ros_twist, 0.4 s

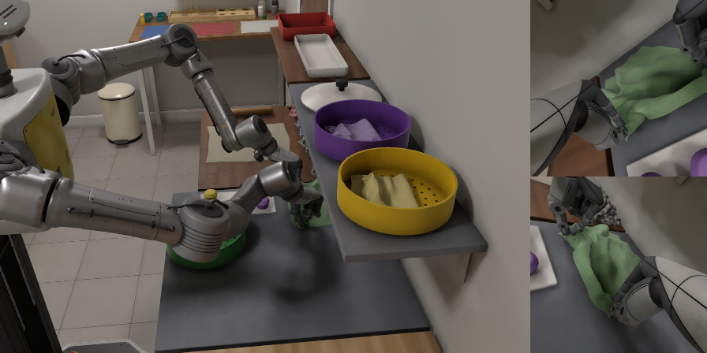R 716 139 15, 0 0 -100, 82 57 0, 0, tips 17 43 133, 18 59 134, 7 48 68, -11 47 60. L 696 322 14, 0 0 -100, -100 -7 0, 0, tips 17 -43 132, 18 -58 133, 7 -49 68, -11 -47 60. Base. Camera 524 -1027 919, 6 84 -54, 100 -9 -3

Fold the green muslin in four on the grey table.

right_twist: {linear: {x: 0.001, y: -0.001, z: 0.016}, angular: {x: 0.00, y: 0.00, z: 0.00}}
right_gripper: {position: 0.000}
right_thumb: {thumb_x: 0.000, thumb_y: 0.013, thumb_z: -0.004}
right_index: {index_x: 0.001, index_y: -0.011, index_z: -0.005}
right_middle: {middle_x: 0.000, middle_y: 0.000, middle_z: 0.000}
right_ring: {ring_x: 0.000, ring_y: 0.000, ring_z: 0.000}
left_twist: {linear: {x: 0.001, y: 0.001, z: 0.017}, angular: {x: 0.00, y: 0.00, z: 0.00}}
left_gripper: {position: 0.000}
left_thumb: {thumb_x: 0.003, thumb_y: -0.016, thumb_z: -0.004}
left_index: {index_x: 0.003, index_y: 0.014, index_z: -0.004}
left_middle: {middle_x: 0.000, middle_y: 0.000, middle_z: 0.000}
left_ring: {ring_x: 0.000, ring_y: 0.000, ring_z: 0.000}
cmd_vel: {linear: {x: 0.000, y: 0.000}, angular: {z: 0.000}}
